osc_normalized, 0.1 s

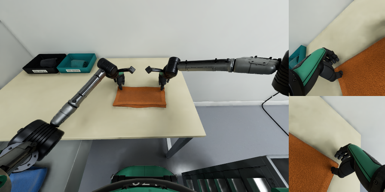R 596 -106 830, -8 0 -100, 100 -1 -8, 36, tips 15 21 124, 21 72 126, 4 72 125, -12 72 121, -27 75 109. L 598 144 830, -7 1 -100, -100 0 7, 36, tips 15 -21 124, 21 -73 125, 4 -72 125, -13 -72 122, -28 -74 109. Base. Head 0 44. Camera 133 0 1296, 63 0 -78, 0 -100 0

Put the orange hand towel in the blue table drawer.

[0.002, 0.001, -0.003, 0.000, 0.000, 0.000, 0.25, 0.000, 0.000, 0.000, 0.000, 0.000, 0.000, 0.000, 0.000, 0.000, 0.000, 0.000, 0.000, 0.000, 0.000, 0.000, 0.004, 0.000, 0.003, 0.000, 0.000, 0.000, 0.25, 0.000, 0.000, 0.000, 0.000, 0.000, 0.000, 0.000, 0.000, 0.000, 0.000, 0.000, 0.000, 0.000, 0.000, 0.000, 0.000, 0.000, 0.000, 0.000, 0.000]
